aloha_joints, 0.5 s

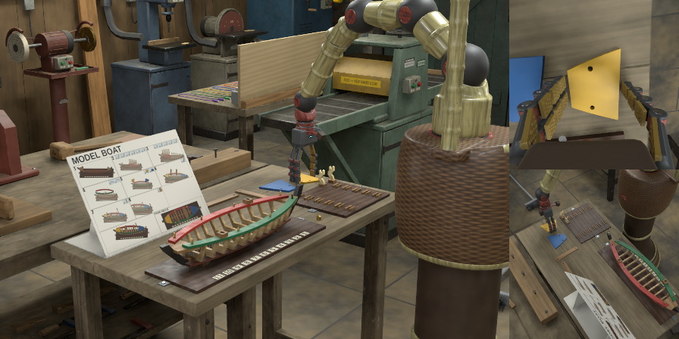R joints 13 54 31 60 0 35 -9, 696 -158 9, 0 0 -100, -8 -100 0, 84. Torso joints 415. Camera -837 1945 828, 62 -73 -29, -77 -64 0
[0.235, 0.940, 0.539, 1.052, 0.003, 0.605, -0.153, 0.64, 0.415]

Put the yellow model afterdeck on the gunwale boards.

[0.235, 0.943, 0.538, 1.049, 0.003, 0.608, -0.153, 0.49, 0.415]
